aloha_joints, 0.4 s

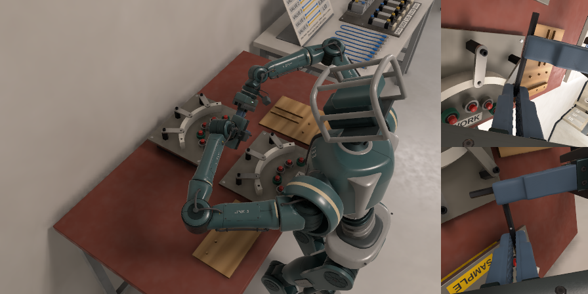R joints 109 38 -104 100 -47 49 48, 464 -9 179, 0 71 -71, 1 71 71, 6. L joints 87 41 -75 112 -71 61 -112, 407 2 177, -2 -71 -71, -1 -71 71, 6. Torso joints 381. Base. Camera -159 873 1239, 42 -53 -74, -80 -59 -3
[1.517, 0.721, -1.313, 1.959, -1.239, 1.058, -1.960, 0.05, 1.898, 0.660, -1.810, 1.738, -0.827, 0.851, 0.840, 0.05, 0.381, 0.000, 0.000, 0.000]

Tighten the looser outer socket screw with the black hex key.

[1.517, 0.721, -1.313, 1.959, -1.239, 1.058, -1.960, 0.00, 1.896, 0.660, -1.810, 1.739, -0.829, 0.849, 0.839, 0.22, 0.381, 0.000, 0.000, 0.000]
